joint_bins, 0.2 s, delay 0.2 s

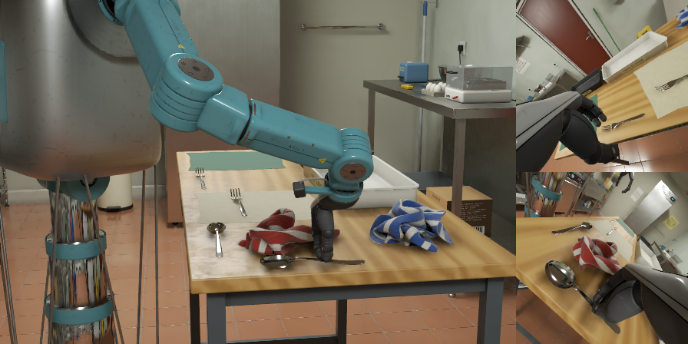R joints -37 51 28 81 101 -70 -96, 206 -526 22, 0 0 -100, 55 83 0, 0, tips 15 40 123, 21 55 125, 4 55 124. L joints 15 34 -26 144 23 -101 35, 350 176 200, -1 0 -100, -97 23 1, 45, tips 15 -17 124, 21 -77 125, 4 -77 125. Torso joints 459. Base. Camera -715 -1369 437, 66 73 -21, 74 -67 -1

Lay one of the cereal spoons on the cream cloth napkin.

126 128 129 130 128 128 129 65 128 123 128 128 133 128 128 132 128 128 128 128 128 128 128 128 121 128 128 128 128 128 128 128 128 128 128 128 128 128
